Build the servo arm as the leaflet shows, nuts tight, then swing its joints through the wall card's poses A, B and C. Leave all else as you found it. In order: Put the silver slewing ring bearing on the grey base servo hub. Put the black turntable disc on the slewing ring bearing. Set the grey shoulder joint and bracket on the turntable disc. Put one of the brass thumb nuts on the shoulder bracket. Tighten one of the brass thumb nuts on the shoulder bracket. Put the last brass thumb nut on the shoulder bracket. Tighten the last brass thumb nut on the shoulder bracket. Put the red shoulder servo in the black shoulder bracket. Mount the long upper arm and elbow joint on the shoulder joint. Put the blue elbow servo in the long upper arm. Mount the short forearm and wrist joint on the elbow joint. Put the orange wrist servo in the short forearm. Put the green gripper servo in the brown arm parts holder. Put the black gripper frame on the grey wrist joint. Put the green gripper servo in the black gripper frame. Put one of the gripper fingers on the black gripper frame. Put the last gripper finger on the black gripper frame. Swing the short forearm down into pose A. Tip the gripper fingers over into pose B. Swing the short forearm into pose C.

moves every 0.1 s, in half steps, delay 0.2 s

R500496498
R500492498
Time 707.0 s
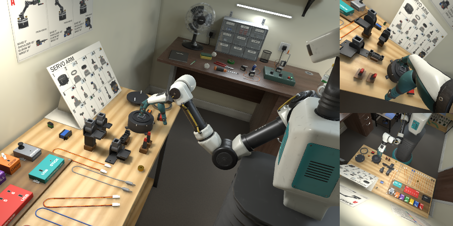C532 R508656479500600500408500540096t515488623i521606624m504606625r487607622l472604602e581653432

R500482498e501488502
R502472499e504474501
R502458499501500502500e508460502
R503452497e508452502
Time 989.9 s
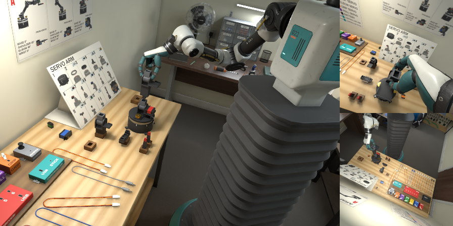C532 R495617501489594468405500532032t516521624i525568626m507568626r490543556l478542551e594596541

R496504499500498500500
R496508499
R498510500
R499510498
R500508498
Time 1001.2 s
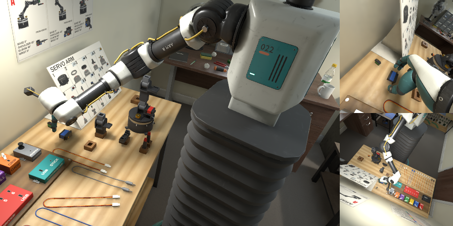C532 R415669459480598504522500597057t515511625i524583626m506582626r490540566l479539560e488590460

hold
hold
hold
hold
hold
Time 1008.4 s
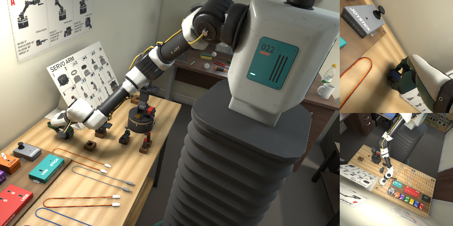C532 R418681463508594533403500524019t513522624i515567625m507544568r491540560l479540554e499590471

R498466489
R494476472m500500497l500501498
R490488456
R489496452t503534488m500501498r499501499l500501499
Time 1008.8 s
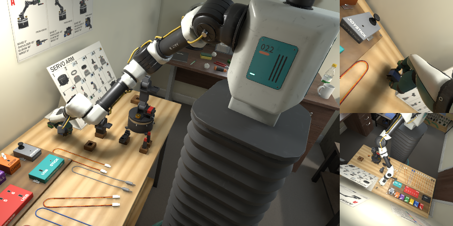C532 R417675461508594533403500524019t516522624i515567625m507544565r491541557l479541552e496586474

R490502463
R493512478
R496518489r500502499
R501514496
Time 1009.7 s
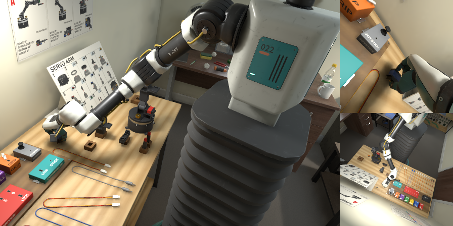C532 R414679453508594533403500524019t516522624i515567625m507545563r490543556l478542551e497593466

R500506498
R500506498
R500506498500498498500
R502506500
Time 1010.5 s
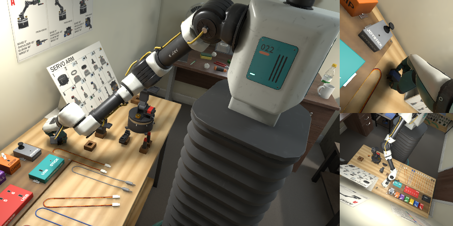C532 R414682454510594534403502523019t515522624i515567625m507545563r490543556l478542551e497595463

R500496498
hold
hold
hold
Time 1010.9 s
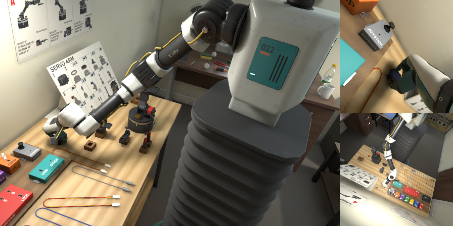C532 R414682454510594534403502523019t515522624i515567625m507545563r490543556l478542551e497595463

hold
Rt501528492i505474491
Rt500511498i502490498
Rt500499500i500501500
Rt501497500i498503500
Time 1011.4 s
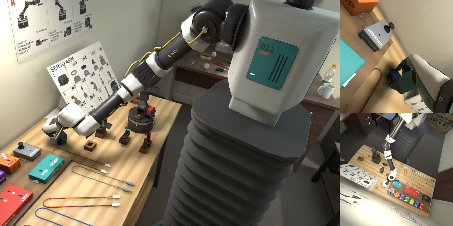C532 R414682454510593534403502523020t514521624i516567626m507545563r490543556l478542551e497595463

Rt501496500i499505500
Rt501490500i500514500m500499504r500499502l500498502
Rt500492500i500515500m500498507r500498506l500498505
Rt500496499i501514499m500498507r500498504l500499504
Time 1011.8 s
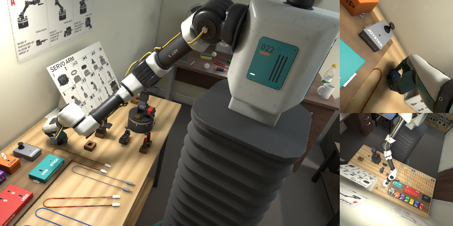C532 R414682454510594534403502523028t515516625i515573625m507544564r490543556l478541551e497595463

Ri501508499m500500506r500497504l500500502
Rt500501500m499501504r500498503l500500502
Ri500497500r500499503
Ri500495501m500500502r500500502
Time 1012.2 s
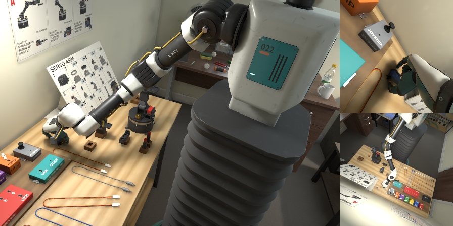C532 R414682454510594534403502523039t515512624i516587625m506543572r490539562l478540556e497595463

Ri500495501m500500501r500500502l501500502
Ri500496501
Ri500496500r500501501
Rt500501500r500501501l500500501
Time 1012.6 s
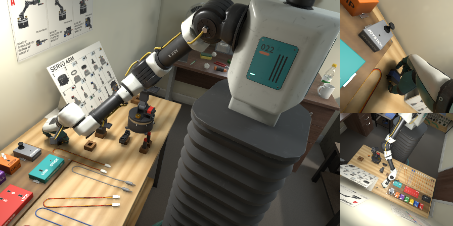C532 R414682454510594534403502523036t515512624i515582626m506543574r490539565l479540558e497595463

R502492499i500497500
R503480497
R500468498i499500500
R500460500i500502500
R500458498
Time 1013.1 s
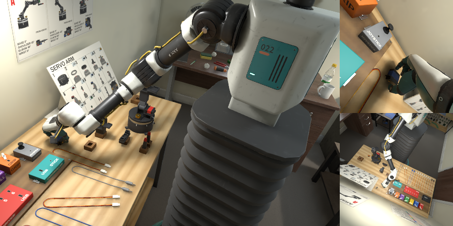C532 R414678454510594534403502523034t515513624i515579626m506543574r490540566l479540559e496593465

R502462499
R502472499
hold
hold
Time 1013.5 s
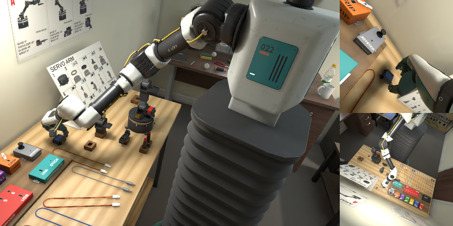C532 R414672454510594534403502523035t515513624i515581626m506543574r490540566l479540559e494587471

hold
hold
R500474498
R500454498500502500500
R500452498499510504500
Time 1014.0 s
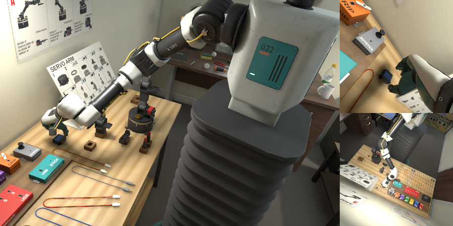C532 R414669454510594534403502523035t515513624i515581626m506543574r490540566l479540559e493586472

R502468499496520507500
R502482500493528511500
R500490500493534511500
R500494500493538513500
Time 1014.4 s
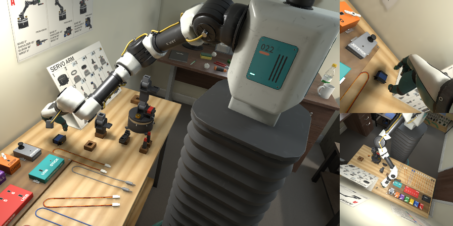C532 R414664454509595530406498534035t515513624i515581626m506543574r490540566l479540559e490580475

R502496499493540513500
R502494500492538515500
R502494500492538515500
R502494500493538513500
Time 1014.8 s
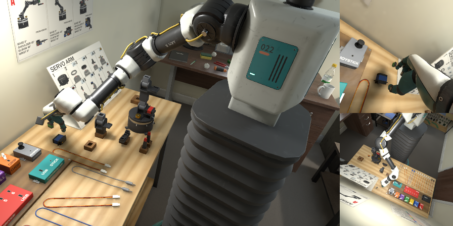C532 R414664454508597523419493558035t515513624i515581626m506543574r490540566l479540559e491583472

R502496500493538513500
R500496498493538513500
R500496498493538513500
R500494498492540515500
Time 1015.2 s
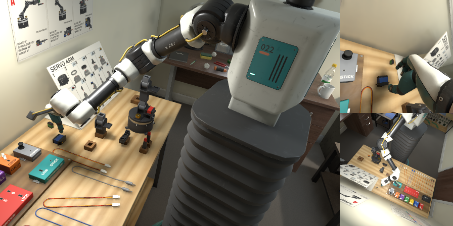C532 R414664454504599516438490578035t515513624i515581626m506543574r490540566l479540559e490586469

R502496500492538515500
R502496500493538513500
R502496500493538513500
R500496500493538513500
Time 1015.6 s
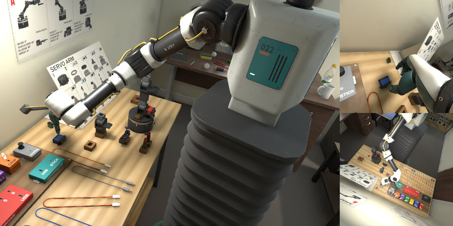C532 R414664454497599510463489592035t515513624i515581626m506543574r490540566l479540559e489588465

R502496500492538515500
R502496499492538515500
R502498500493538513500
R502498500493538513500
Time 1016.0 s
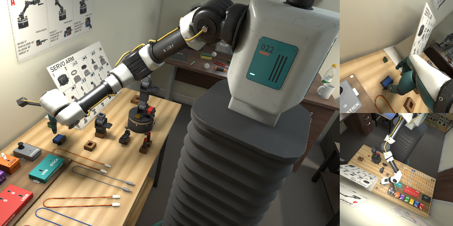C532 R413664454488599506493493599035t515513624i515581626m506543574r490540566l479540559e488589462

R502498499493538513500
R504504499493534513500
R502510499493530511500
R504524499496518507500
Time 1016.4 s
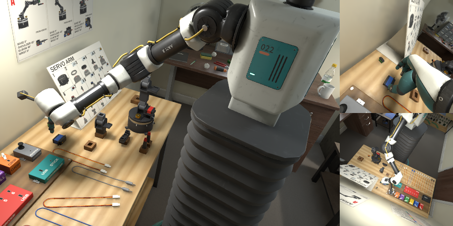C532 R413664454482598505516498599035t515513624i515581626m506543574r490540566l479540559e487589459

R502532499
R502526499500500500500
hold
hold
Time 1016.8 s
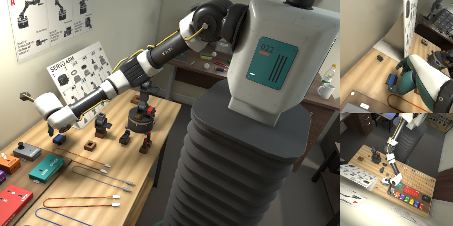C532 R413670454480598505524500597035t515513624i515581626m506543574r490540566l479540559e488593454

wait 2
R502496499
Rt500499500i500501500m500500501
Rt500494501i502508501m500501512
Rt500485501i505513501m499510532
Rt500479499i506520499m499538546
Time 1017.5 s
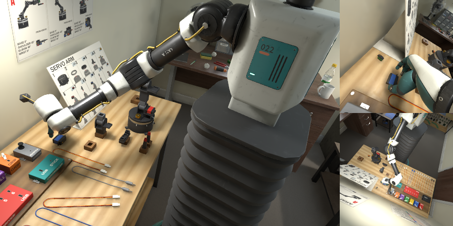C532 R413671454480598505524500597035t515512624i515582626m506543575r490540566l479540559e488593453

Rt500482498i506517498m501559537
Ri504510498m501544517
Rm501526501
Rm500511499
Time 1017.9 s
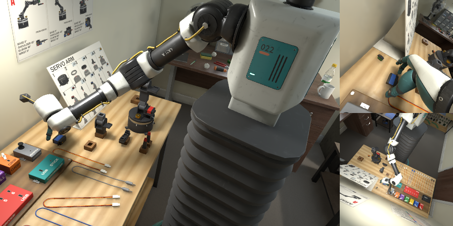C532 R413671454480598505524500597092t515490624i522604625m506589626r490540566l479540559e488593453

hold
hold
hold
R502502500t500506501i500495501m500495500
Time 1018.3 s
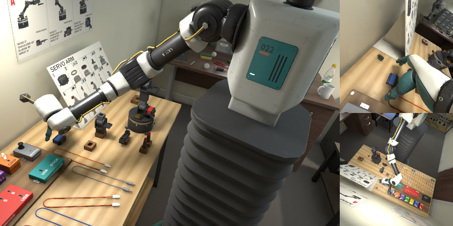C532 R413671454480598505524500597096t515488623i523605624m506606625r490540566l479540559e488593453

R504508501t500512501i500489501m500489500
R504512501t500509501i500487500m500488500
R504514501500502500500t500511500i500489500m500488500
R502518500t500512500i500489500m500488500
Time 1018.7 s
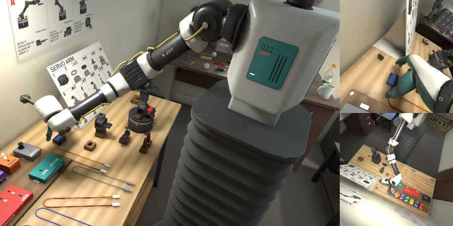C532 R414672454480598505524500597082t515498624i523594626m506596625r490540566l479540559e488594452

R502524500t500506500i500498500m500498500
R504528501t500516500i500492500m500493500r500500498l500500499
R502528499t500504500i500499500m500498500r499500500l500499501
R503516497t500515499i500492500m500491499r500500499l500500499
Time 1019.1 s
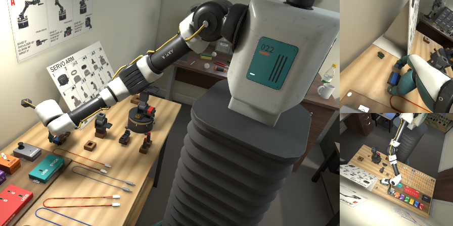C532 R414678455480598505524500597062t515509624i523586626m506588625r490540565l479540559e488596446

Rt500496500i501500500m500498500r500500501l500500501
hold
Rt500503500i500494499m500495500
R502496500t500511500i500488500m500488500
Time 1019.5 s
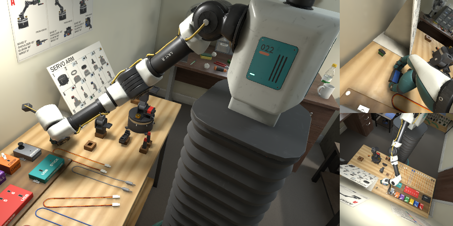C532 R414681454480598505524500597054t515514624i524582626m506582625r490540565l478539559e488597443

Ri500488500m500488500
Rt500511500i500489500m501488500
Rt500504499i499498499m500498499
Rt501518495i498493498m500494497r500501498l501500498
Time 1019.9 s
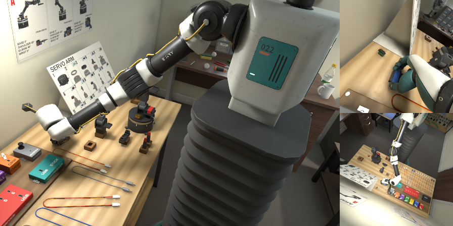C532 R413680455480598505524500597036t515520625i524571626m506572626r490540566l478539560e488597443

Rt503530490i498488496m499489495r500500497
Rt503532489i498485496m499486495r500500497l501500497
Rt503532489i498482495m499484494r500500497
Rr500500497l501500498
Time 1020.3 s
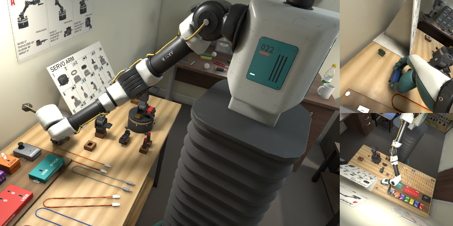C532 R413681455480598505524500597034t515523624i523572625m506572625r490540563l479539557e488597443

Rr500500497l501500498
Rr500500497l500500498
hold
Rr500501497l500500498
hold
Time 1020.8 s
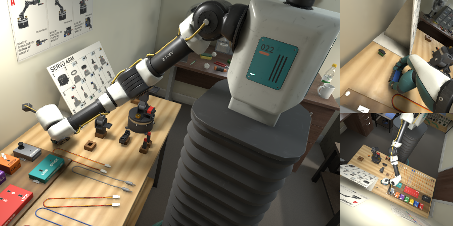C532 R413681455480598505524500597034t515523624i523572625m505572625r490540559l479539554e488597443

hold
R502494500r499501499l500501499
hold
hold
Rt502531489r500501499l500501499
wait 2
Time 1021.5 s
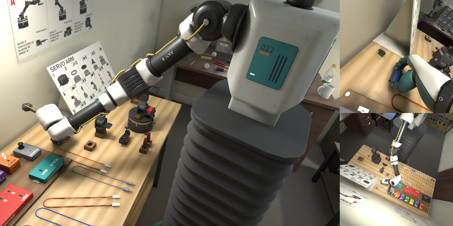C532 R413681455480598505524500597034t515523624i523572625m505572625r490541557l478541552e488597443

R502480500
R502464500
R502456499500496500500
R506460493500488500500
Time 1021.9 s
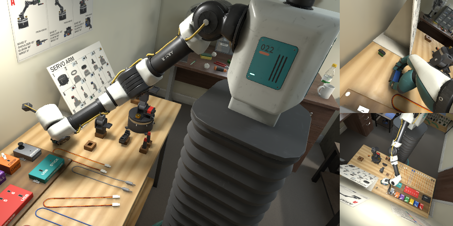C532 R413679455480598505524500597034t515523624i523572625m505572625r490542556l478541551e488596447

R506462485500478500500
R508462475500468498500
R510462465500462498500
R512468458500458500500
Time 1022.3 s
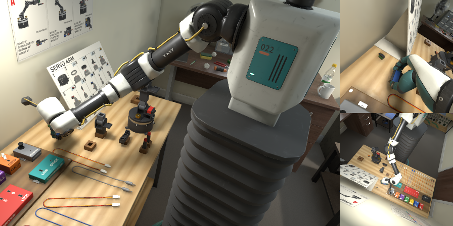C532 R414671453479598503514500599034t515523624i523572625m505572625r490542556l478541551e490593457

R513470454500458500500
R515472452500458500500
R515474452500460500500
R515476452500458500500
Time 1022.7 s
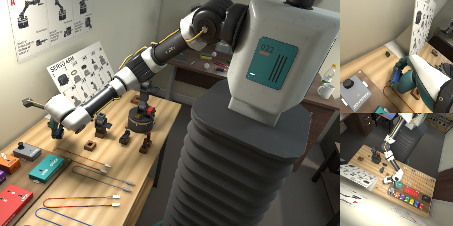C532 R416665444480598497485500599034t515523624i523572625m505572625r490542556l478541551e492590465

R513476454500458500500
R513476454500458500500
R515476454498460500500
R517478453498460500500
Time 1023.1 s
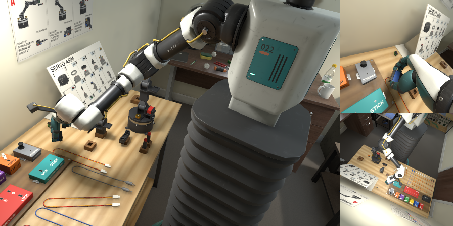C532 R419661435481598492457500590034t515523624i523572625m505572625r490542556l478541551e494588470

R515478452500458500500
R515478452500458500500
R517478453500458500500
R518478451500460500500
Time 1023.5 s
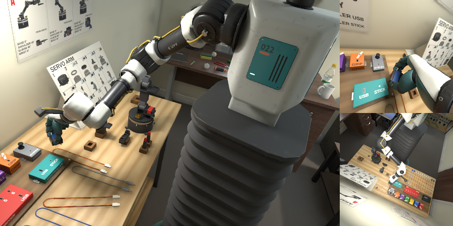C532 R422657426485598486433500574034t515523624i523572625m505572625r490542556l478541551e495585474

R518478451500460500500
R518476451498458500500
R517478453498458500500
R517478453500458500500
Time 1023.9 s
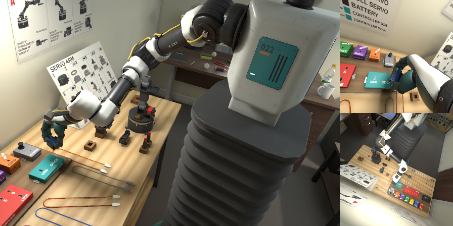C532 R425653416489598483415500553034t515523624i523572625m505572625r490542556l478541551e494582477

R517480455500460500500
R517478453500460500500
R519478453500458500500
R519478453500458500500
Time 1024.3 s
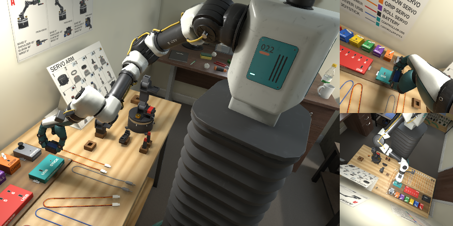C532 R429649406496598480403500523034t515523624i523572625m505572625r490542556l478541551e492577478

R519478453498458500500
R519478453498460500500
R520476451500460500500
R522474450500458500500
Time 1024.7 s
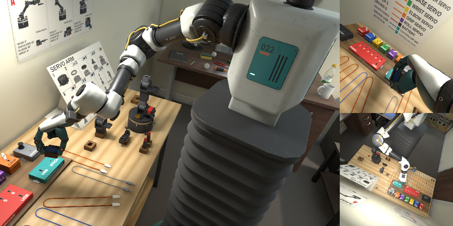C532 R432645398501598479400500497034t515523624i523572625m505572625r490542556l478541551e487572479

R520474451500458500500
R521476454500458500500
R521476454500458500500
R521476456500460500500
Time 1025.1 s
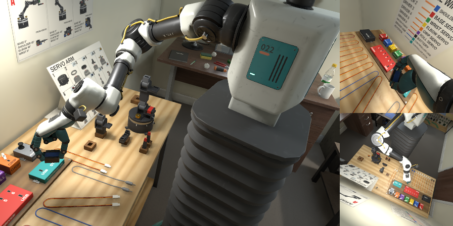C532 R436641388507598480405500468034t515523624i523572625m505572625r490542556l478541551e483567478

R521474456500460500500
R523474456500460500500
R523474456500458500500
R523472456500458500500
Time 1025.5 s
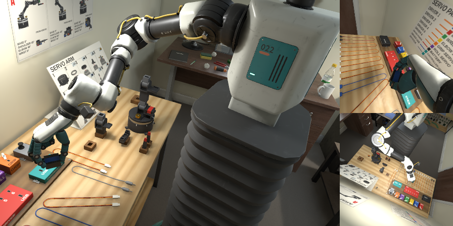C532 R441636379513598484420500440034t515523624i523572625m505572625r490542556l478541551e479565475

R525470455500458500500
R527468455500458500500
R526468459500460500500
R526468461500460500500
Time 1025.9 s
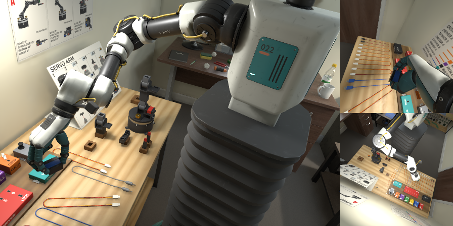C532 R445631371516598487438500421034t515523624i523572625m505572625r490542556l478541551e477567471

R525468463500458500500
R527466465500458500500
R528462468500458500500
R528460470500458500500
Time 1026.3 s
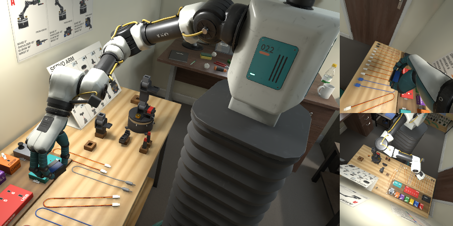C532 R450625364519598493463500407034t515523624i523572625m505572625r490542556l478541551e476572465

R527460472500458500500
R527458474500458500500
R528454478500458498500
R527452480500460498500
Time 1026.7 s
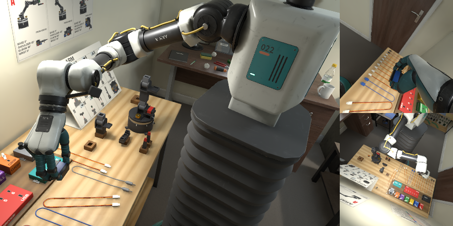C532 R456617358520598499495500400034t515523624i523572625m505572625r490542556l478541551e475578457

R528452478500460500500
R526456475500460500500
R525460471502460500500
R524464469502462500500
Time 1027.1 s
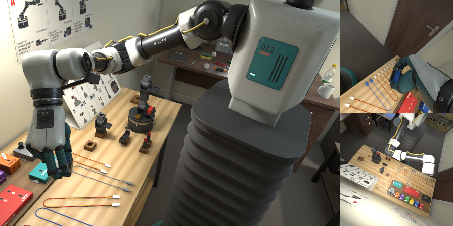C532 R461608354520598505523500403034t515523624i523572625m505572625r490542556l478541551e474583444

R519472474500470500500
R513482480500480500500
R508490492500488500500
R505494497
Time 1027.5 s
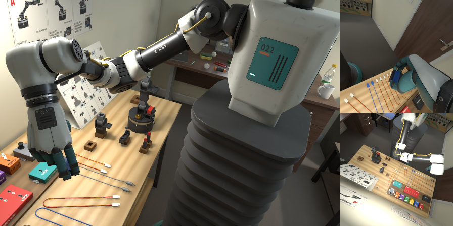C532 R464603349519598509543500410034t515523624i523572625m505572625r490542556l478541551e476588429

hold
hold
hold
hold
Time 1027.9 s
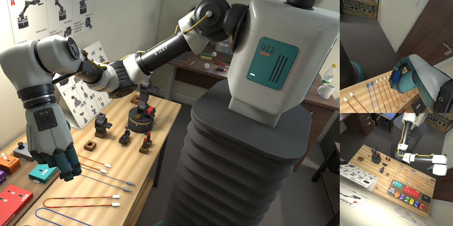C532 R464602349518598510546500411034t515523624i523572625m505572625r490542556l478541551e476589427

hold
hold
R504498501
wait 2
R502496499
hold
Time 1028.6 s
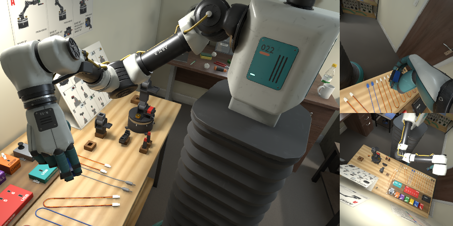C532 R465602349518598510546500411034t515523624i523572625m505572625r490542556l478541551e476589427

B498500497
B494499490
B487498479
B479498467
